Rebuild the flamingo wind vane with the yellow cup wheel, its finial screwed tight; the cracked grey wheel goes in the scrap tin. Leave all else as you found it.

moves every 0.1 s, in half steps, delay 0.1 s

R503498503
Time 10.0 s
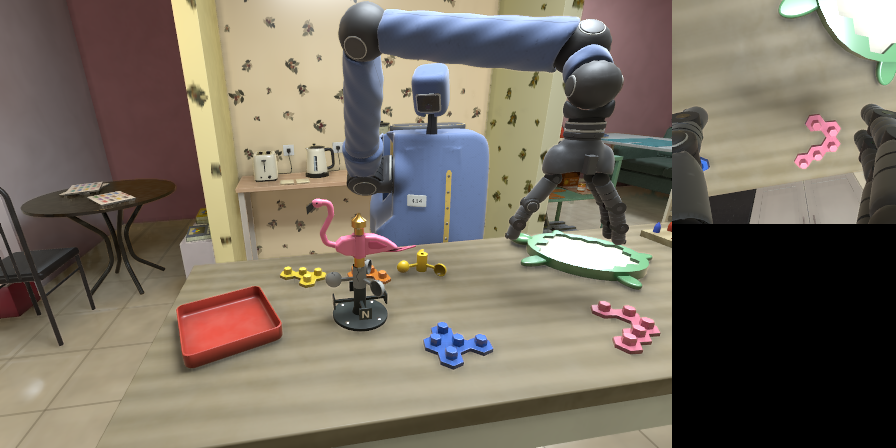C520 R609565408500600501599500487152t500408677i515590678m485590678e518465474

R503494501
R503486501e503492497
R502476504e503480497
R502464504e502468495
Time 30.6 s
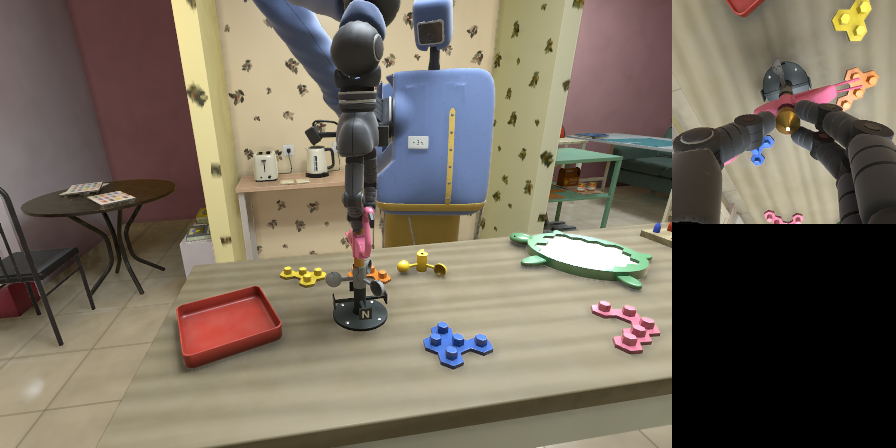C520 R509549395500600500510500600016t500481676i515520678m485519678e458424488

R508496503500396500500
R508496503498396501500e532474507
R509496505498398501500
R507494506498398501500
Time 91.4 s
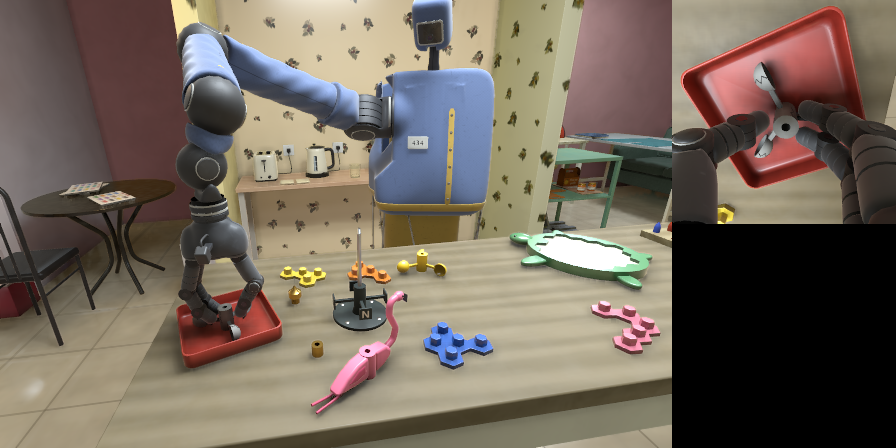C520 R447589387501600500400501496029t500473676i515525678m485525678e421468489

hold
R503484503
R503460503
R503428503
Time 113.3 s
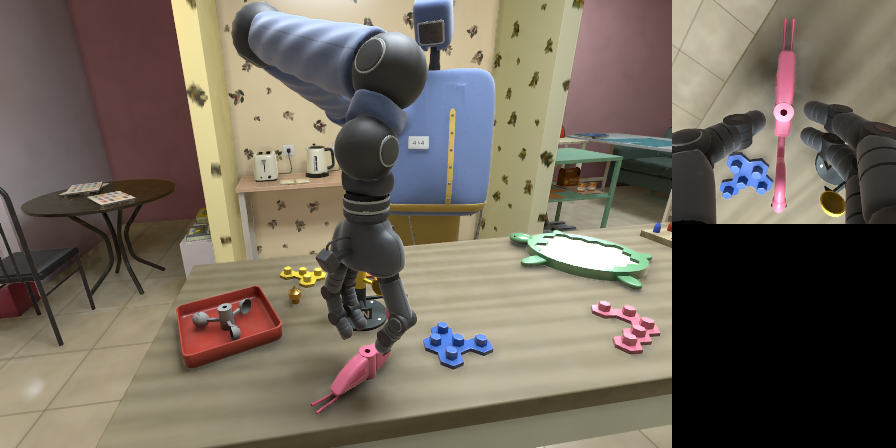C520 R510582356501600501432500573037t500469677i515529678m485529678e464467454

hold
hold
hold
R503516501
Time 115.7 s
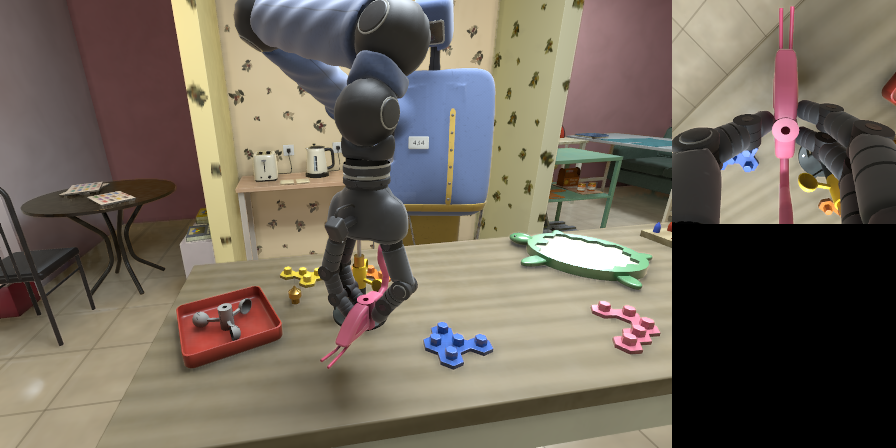C520 R510569358500600500417500556019t500479676i515521678m485521678e466459457

R501428522503464501500
R503430525501464502500
R502434534500464500500
R503438540500464500500
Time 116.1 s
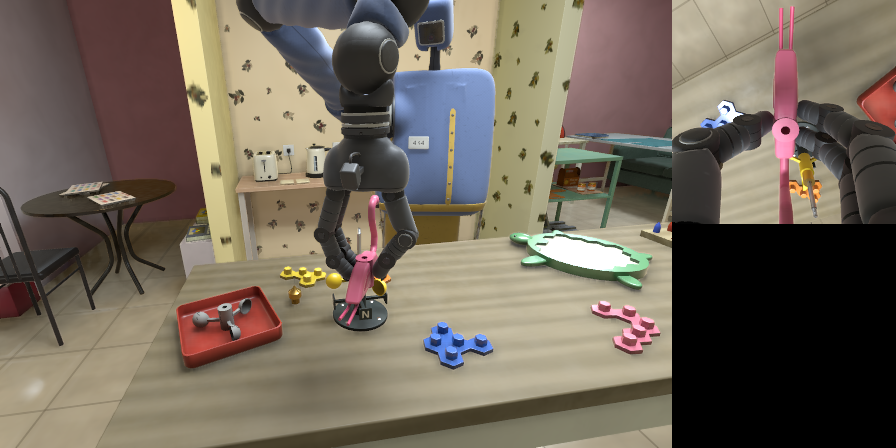C520 R510554362500600500405500532019t500479676i515521678m485521678e466449462

R503446549500464500500e493456534
R502452554503464501500e490460535
R502462563503464501500e480468538
R502474567502464499500e471474542
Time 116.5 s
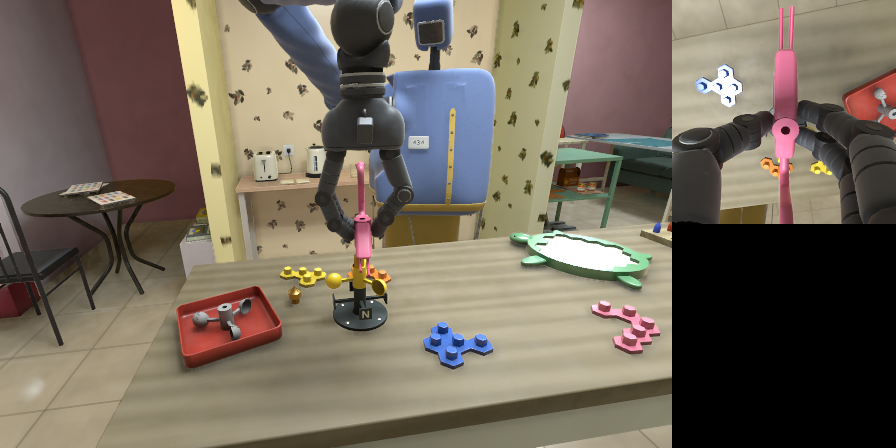C520 R510543372500600500400500506019t500479676i515521678m485521678e463439471

R501482574500464500500e465478544
R502486576500464500500
R503494575502466499500
R503506569503468501500
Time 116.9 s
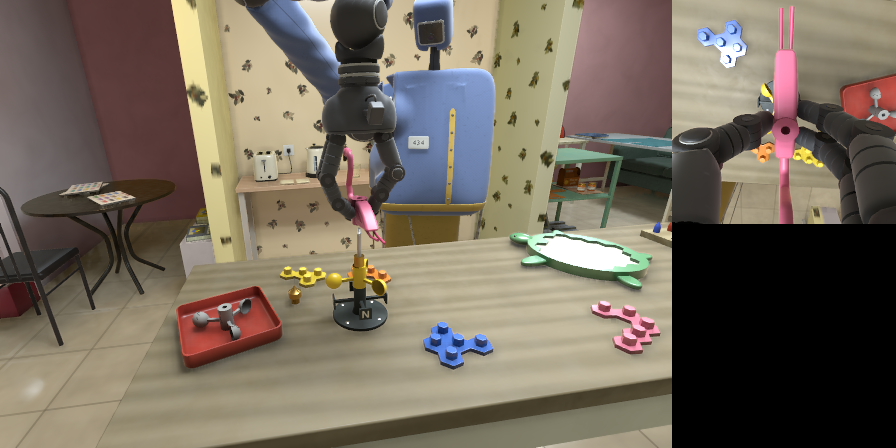C520 R509540387500600499402500479019t500479676i515521678m485521678e456433482

R502518548503476501500
R503522525502484499500
R504516509502492499500
hold
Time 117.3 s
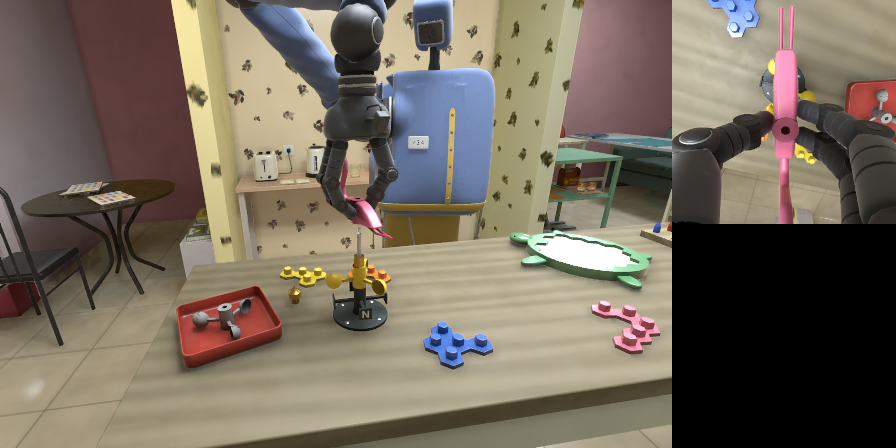C520 R509544396500600500407500464019t500479676i515521678m485521678e450432487

hold
hold
hold
hold
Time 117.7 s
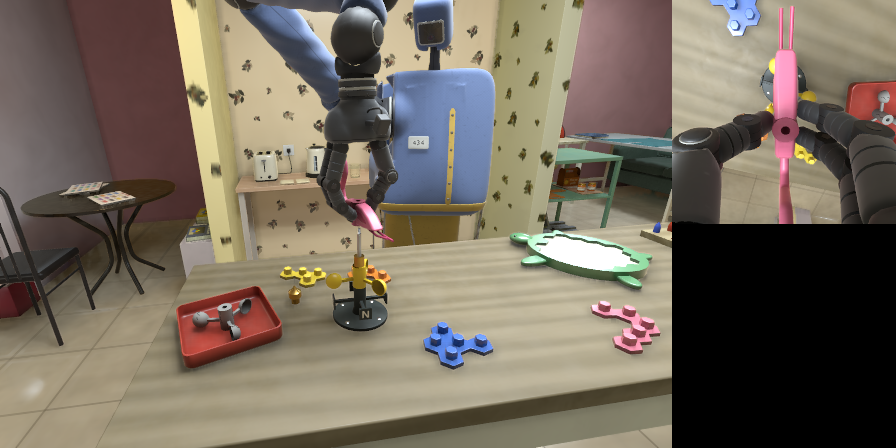C520 R509545396500600500407500464019t500479676i515521678m485521678e450433487

R503502503
R503506503
R503512503
R503514503
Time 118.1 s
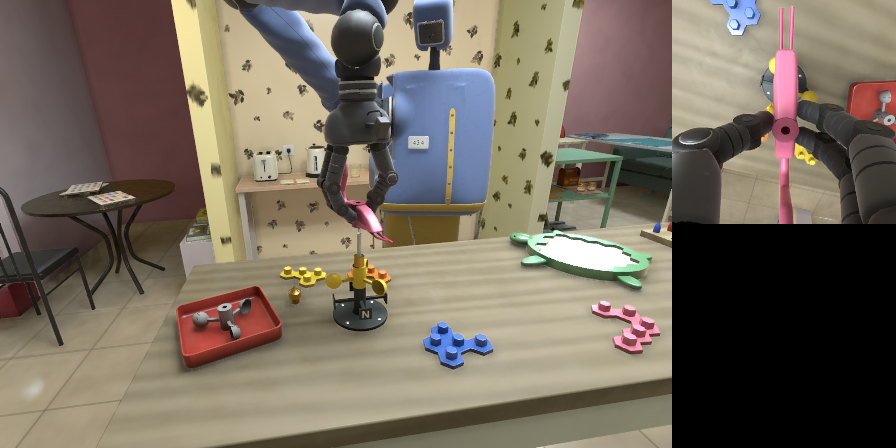C520 R510546396500600501407500464019t500479676i515521678m485521678e450434486

R503516503
R503516503
R503510503
hold
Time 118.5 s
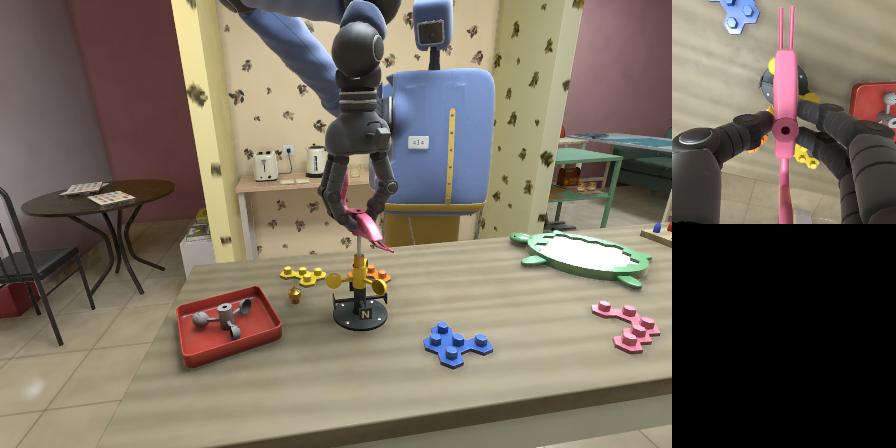C520 R510550396500600500407500464019t500479676i515521678m485521678e449435485

hold
hold
R503512503
R503528501
R503538501
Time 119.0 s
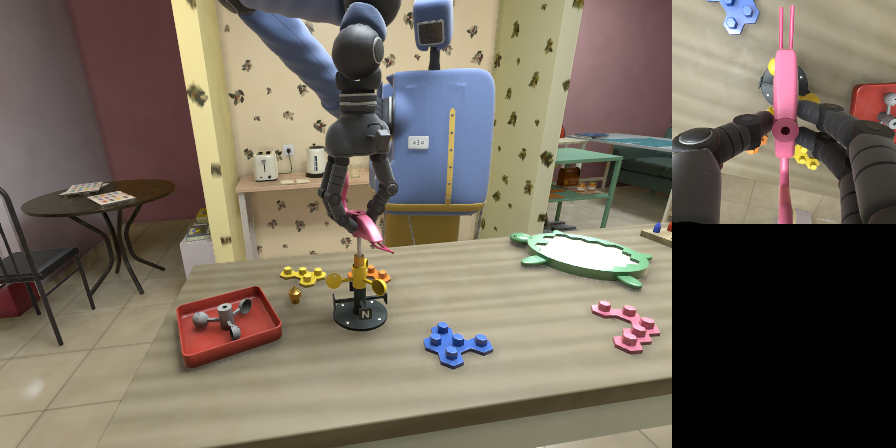C520 R510551396500600500407500464019t500479676i515521678m485521678e449436485

R503538503e494520487
R502530504e495516489
R503520503e496514491
R503508503
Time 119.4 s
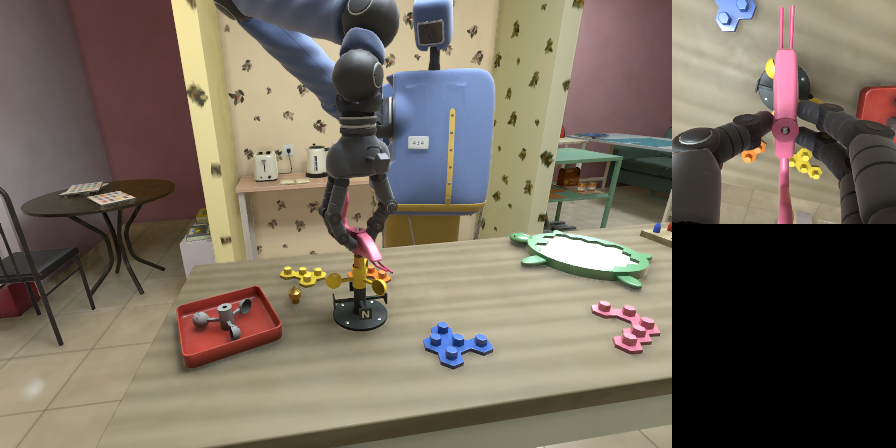C520 R509559396500600501407500464019t500479676i515521678m485521678e448439482

hold
hold
hold
Rt500504499i500496499m500497499
Rt500501500i500499500m500499500
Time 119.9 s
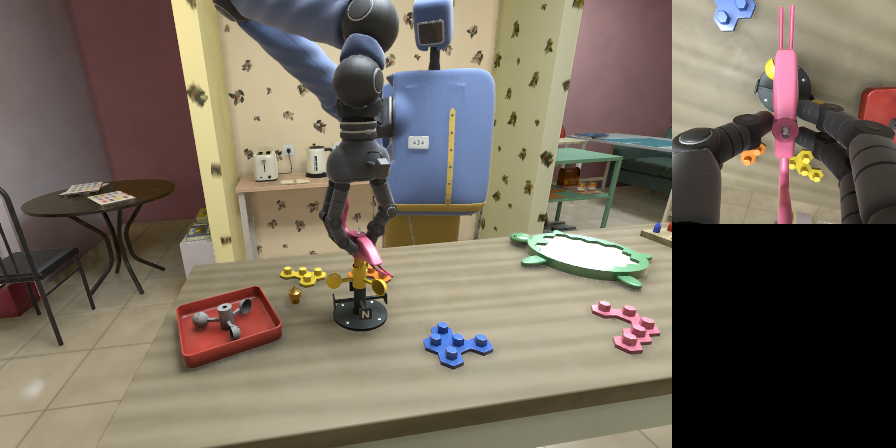C520 R510560396500600500407500464019t500479676i515521678m485521678e448440482

Rt500499500i500502500m500502500
Rt500497500i500503500m500503500
Rt500496500i500504500m500504500
R503494501t500493500i500506500m500507500
R503472501t500494500m500505500
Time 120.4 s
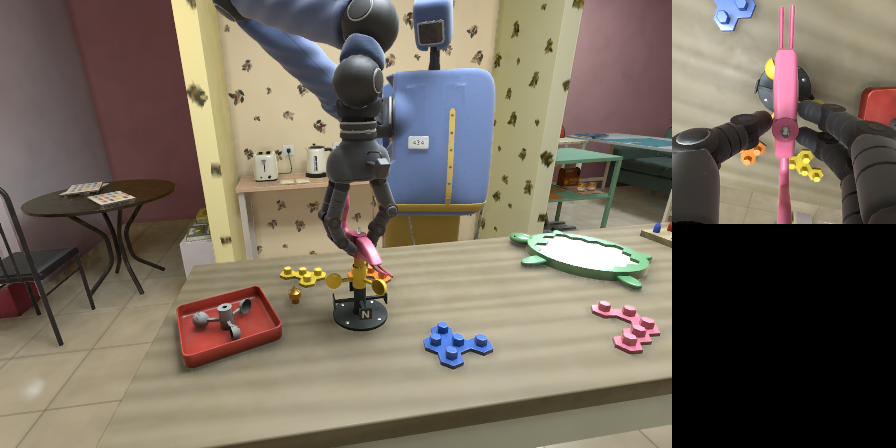C520 R510560396500600501407500464026t500476677i515524678m485524678e448440482

R503444503
R504418505
R501402506t500501500i500499500
R486398508500496500500t500504499i500496499m500498500e509456535
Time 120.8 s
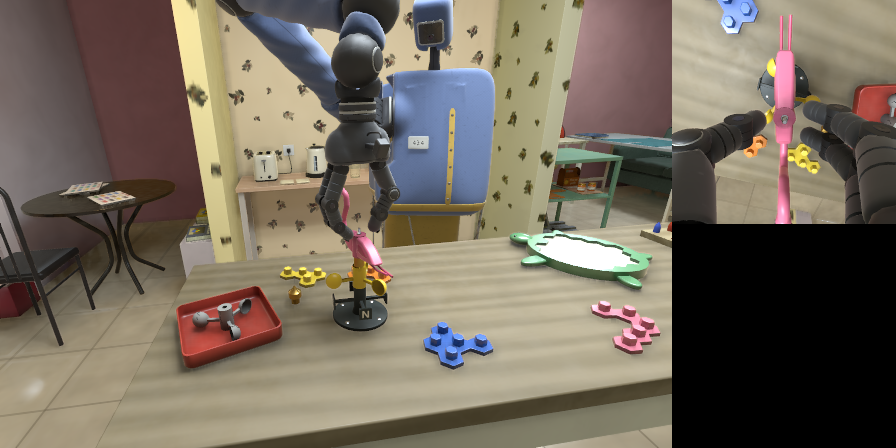C520 R509548396500600500407500464036t500470677i515529678m485529678e449433487

R465408516500494500500t500501500i500499500e500460544
R437434526501494502500m500499500e478474549
R417462535501492502500e460490553
R407494538500492500500e448506550
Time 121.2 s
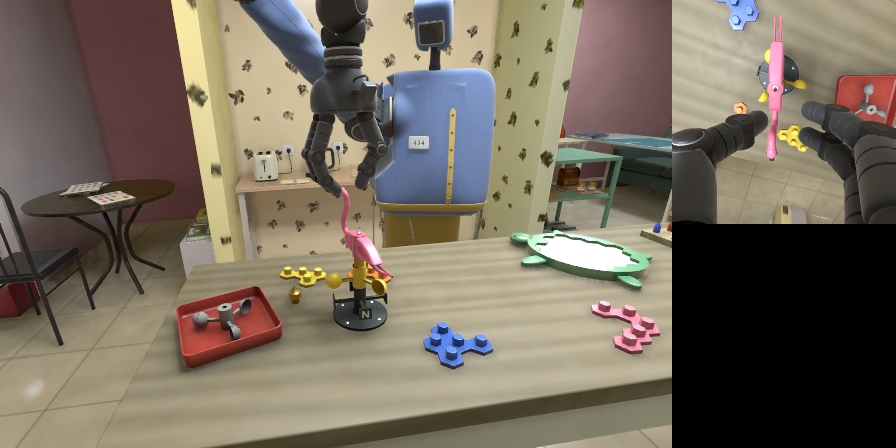C520 R502532399500600500408500461033t500472676i515527678m485527678e447427495

R412522538501492502500
R428556530501492502500
R447582524501492502500
R465600516501492502500
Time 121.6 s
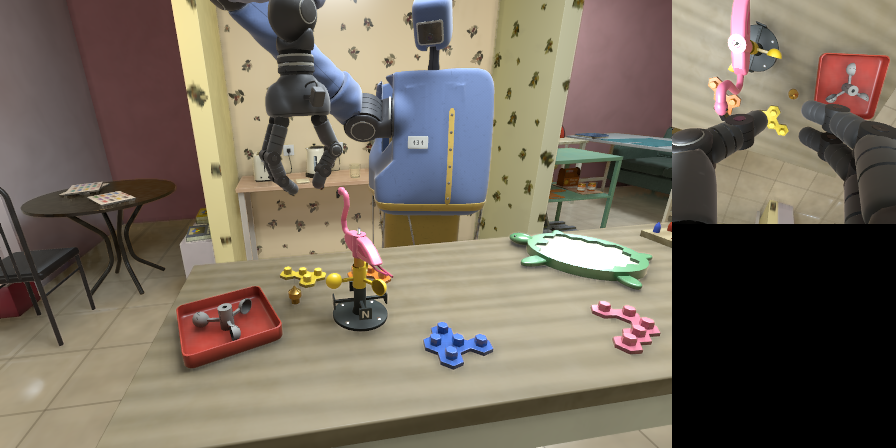C520 R484537406501600500411500455033t500471677i515527678m485527678e436430505

R477606513501492502500e467552484
R487610510500492500500e473552479
R494608507500492500500e472560473
R500602504e464582468
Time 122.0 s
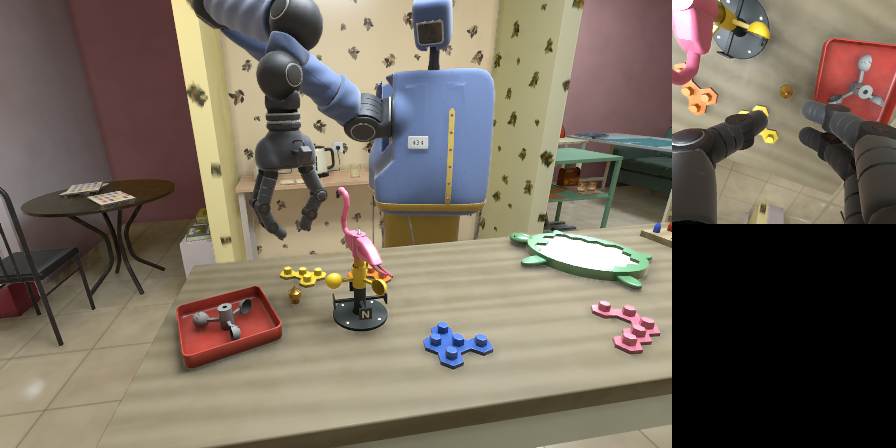C520 R477559408500600501413500450033t500471677i515527678m485527678e429441502

R501592502498498501500e465582472
R502574504e469574479
R503550503e474562486
R503524503e481542491
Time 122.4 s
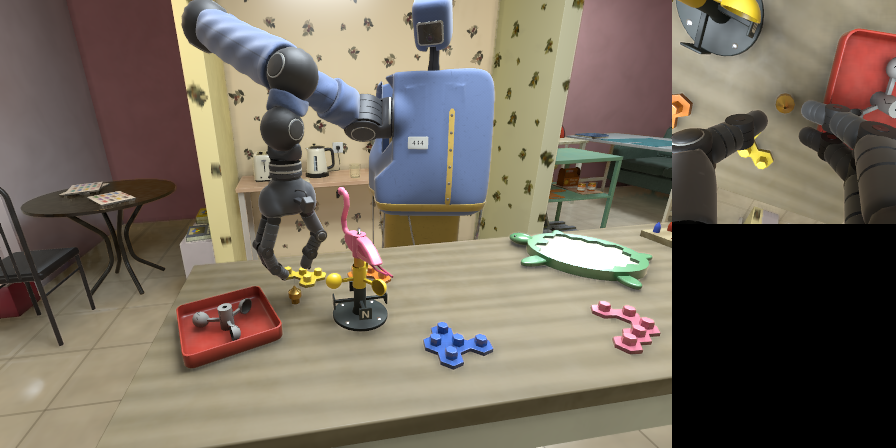C520 R476579409500600501415500448033t500471677i515527678m485527678e423456496

R503506503
hold
hold
R503510501
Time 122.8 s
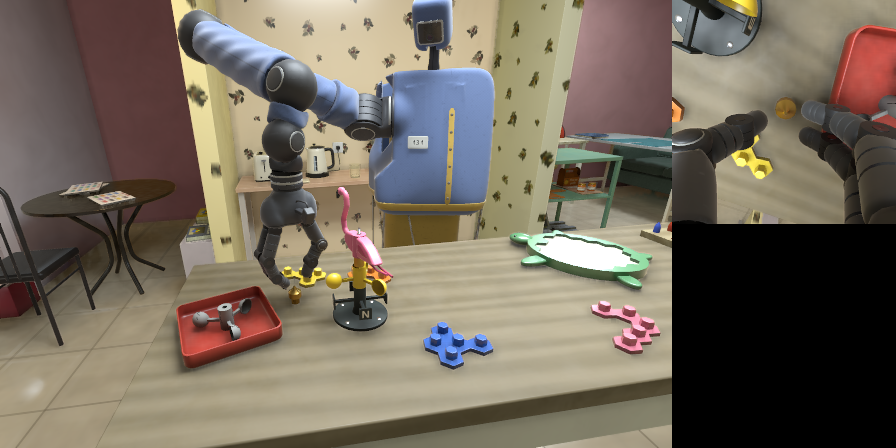C520 R477583409500600500415500448033t500471677i515527678m485527678e421460495

R504526500
R503534501
R503534501
R503528503
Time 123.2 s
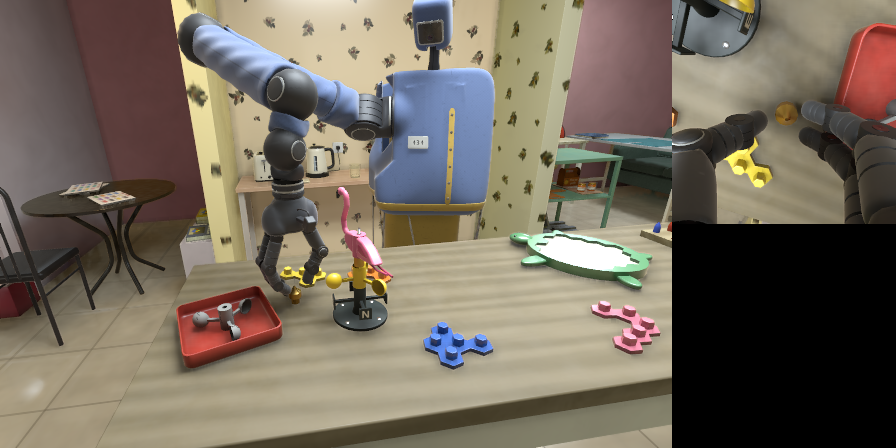C520 R477588409500600500415500448033t500471677i515527678m485527678e421463494

R503520503t500504500i500496500m500496500
R503508503t500505500i500495500
R503502503500498500500t500505500i500495500m500496500
Rt500505500i500495500m500496500
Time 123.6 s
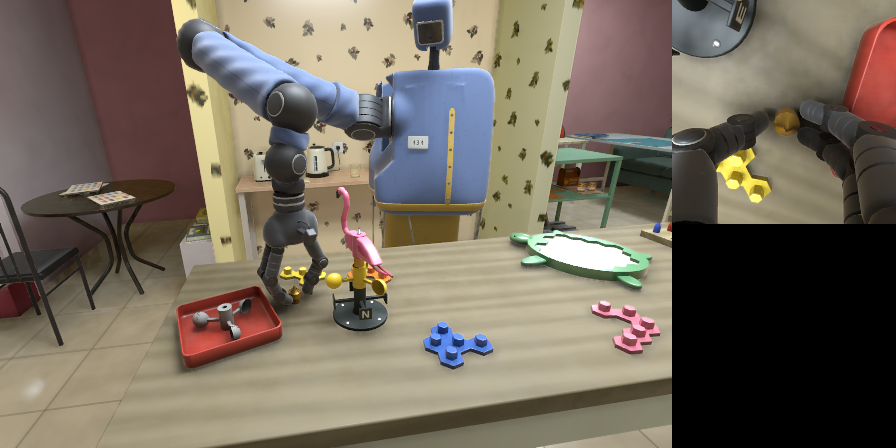C520 R477593409500600500415500448028t500474677i515525678m485525678e420465492

R503498501500500500500t500505500i500495500m500496500
Rt500505500i500495500m500496500
Rt500500499i500499500m500496500
Rt500501499i500498499m500499500
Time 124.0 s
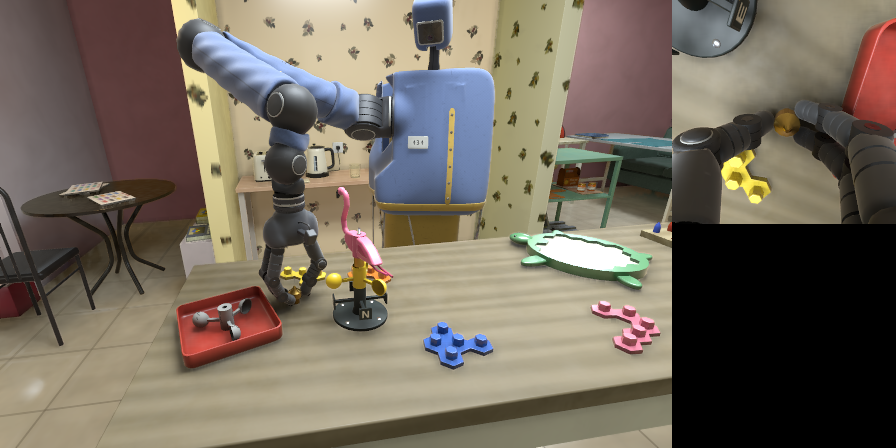C520 R477593408500600500415500447019t500479677i515520679m485521678e420466492

Rt500509497i500493497m500495498
R502492504t500516495i500489496m500491497
R502474504m500491497
R503448503t500513495i500489496e503478512
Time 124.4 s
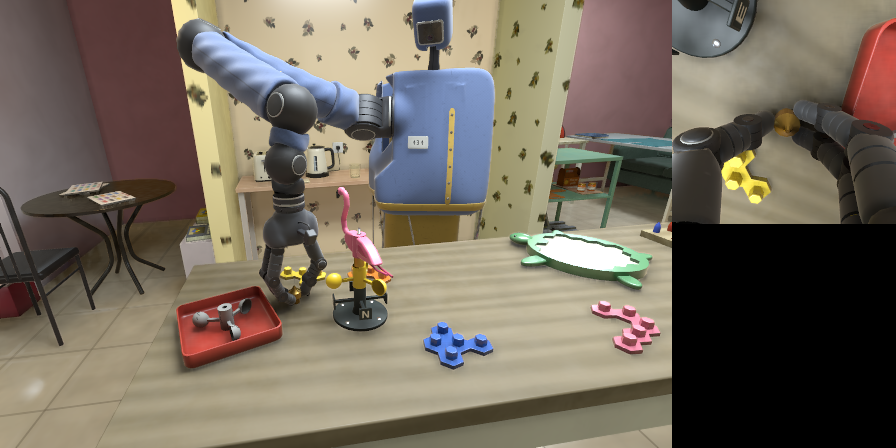C520 R477593409500600500415500447016t500480676i515519678m485520678e420465492

R505420502e506462519
R504400500e508456523
R504392500t500514494i500487496m500489496e508456523
R503390501500496500500t500516493i500486495m500487495e512454521
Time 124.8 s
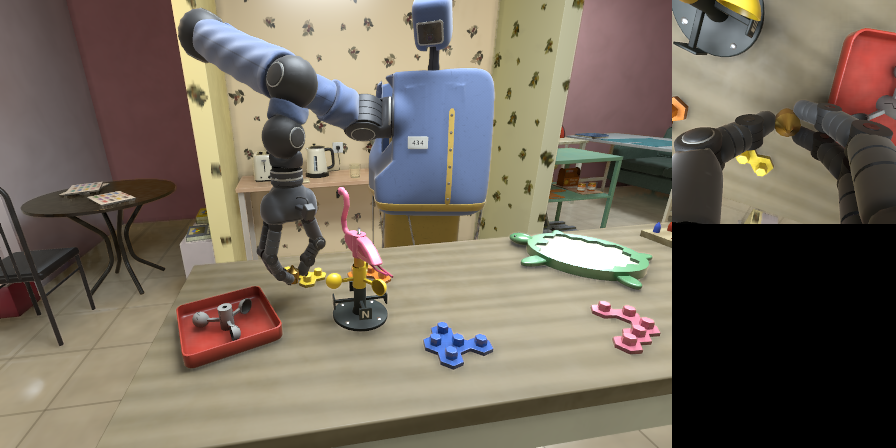C520 R477578409500600500415500447016t500481676i515519678m485520678e421458497

R506390499500492500500t500518492i500484494m500486494e517452519
R510390498502492499500e522452514
R520392495503490501500m500486495e540436510
R530394493501488502500e554422508
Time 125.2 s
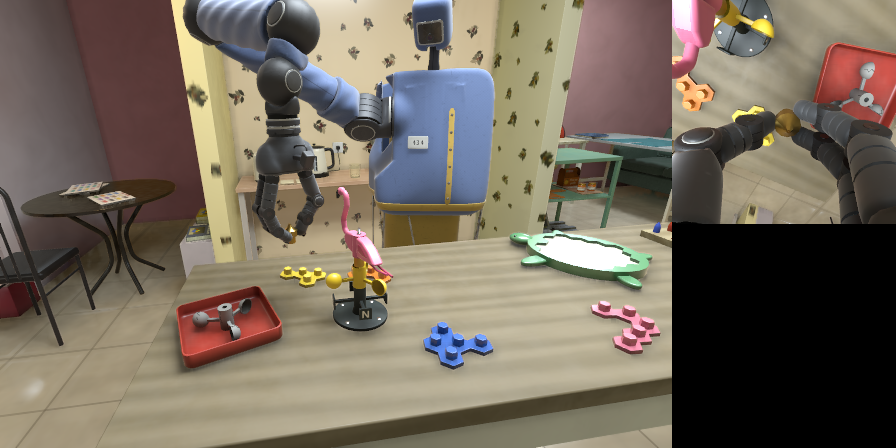C520 R478556408501600500417501444015t500481676i515519678m485519677e424447502

R544402486501488502500e559430500
R560414482500488500500e560444486
R576442474500488500500e574442475
R587468469500488500500e578454463
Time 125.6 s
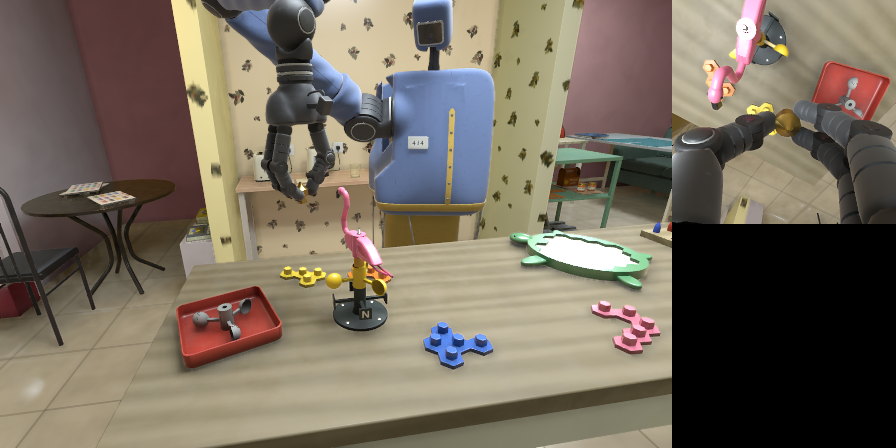C520 R486536405500600500422500437015t500481676i515519678m485519677e436432503

R593498469501490502500e565482449
R589520469500490500500e547506444
R566544477500492500500
R543554487499492498500
